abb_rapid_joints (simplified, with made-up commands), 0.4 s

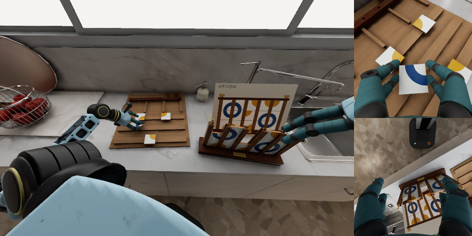R joints -37 136 68 110 -51 94 150, 380 -158 1307, 0 0 -100, 0 100 0, 112, tips 19 -66 131, 19 66 131, -19 66 131, -19 -66 131. L joints -42 40 42 114 74 -62 55, 378 471 991, 58 -19 -79, -32 -95 0, 50, tips 18 33 131, 19 -33 131, -19 -36 131, -19 37 131. Torso joints 834. Base. Head 32 49. Camera 119 42 1531, 56 34 -75, 52 -85 0
T_ROB_R: MoveAbsJ [-37.3,135.6,68.1,110.1,-50.5,94.4,149.9], v10, fine, tool0;
T_ROB_R: g_MoveTo 111.7;
T_ROB_R: Set_thumb [18.6,-65.9,131.2];
T_ROB_R: Set_index [18.6,65.7,131.2];
T_ROB_R: Set_middle [-18.6,65.7,131.2];
T_ROB_R: Set_ring [-18.6,-65.7,131.2];
T_ROB_L: MoveAbsJ [-41.6,40.1,41.9,113.8,74.1,-62.0,55.1], v10, fine, tool0;
T_ROB_L: g_MoveTo 50.0;
T_ROB_L: Set_thumb [18.2,33.1,130.8];
T_ROB_L: Set_index [18.6,-33.1,130.8];
T_ROB_L: Set_middle [-18.6,-36.3,131.3];
T_ROB_L: Set_ring [-18.6,36.5,131.3];
Set_torso [833.9];
Set_base [0.0,0.0,0.0];
Set_head [31.5,48.7];

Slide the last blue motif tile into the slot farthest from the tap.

T_ROB_R: MoveAbsJ [-37.3,135.5,68.1,110.2,-50.6,94.4,149.9], v10, fine, tool0;
T_ROB_L: MoveAbsJ [-41.2,40.1,39.9,118.6,69.3,-59.8,57.4], v50, fine, tool0;
T_ROB_L: g_MoveTo 50.7;
T_ROB_L: Set_thumb [18.2,33.4,130.8];
T_ROB_L: Set_index [18.6,-33.6,130.8];
T_ROB_L: Set_middle [-18.6,-28.1,130.1];
T_ROB_L: Set_ring [-18.6,28.6,130.1];
Set_base [0.1,0.3,0.0];
